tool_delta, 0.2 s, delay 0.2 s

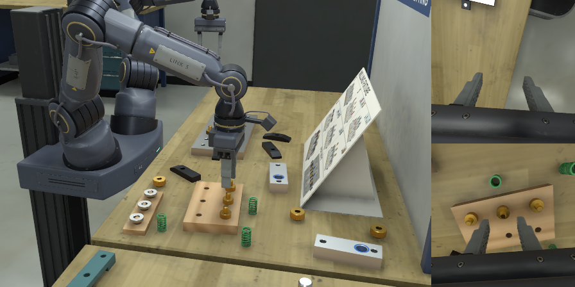R 36 471 951, 0 100 0, -25 0 -97, 41. L -17 335 1749, -1 100 0, -100 -1 10, 61. Base. Camera 559, 1 38 93, 100 -1 0

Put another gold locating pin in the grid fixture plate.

R500499507500500500500 L500500500500500500500
